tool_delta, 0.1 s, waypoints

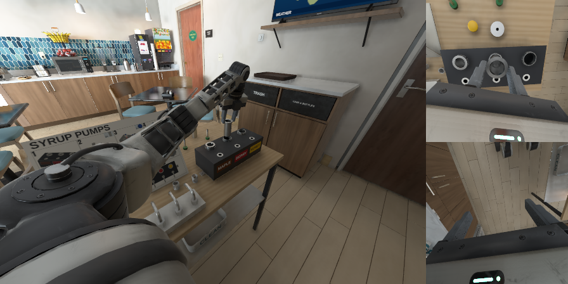R 373 32 -98, 0 100 0, -67 0 74, 110. L 72 265 611, -10 97 23, 91 0 41, 43. Base. Head 48 32. Camera 477, 0 54 84, 100 0 0

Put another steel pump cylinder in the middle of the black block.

R499500500 L492500529500500500489 B500500500 E499500
